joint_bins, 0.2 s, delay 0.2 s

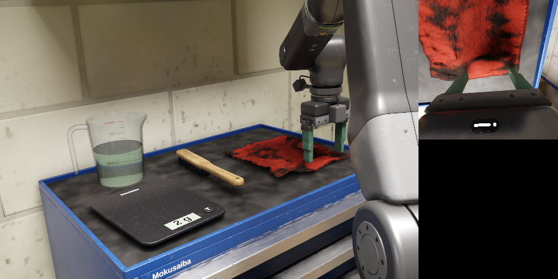R joints 22 33 84 0 63 -29, 490 -245 30, 0 1 -100, 12 -99 -1, 93. Torso joints 458. Camera -206 386 343, 86 -42 -28, -45 -89 -6

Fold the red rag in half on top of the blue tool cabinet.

131 130 125 126 129 154 166 128
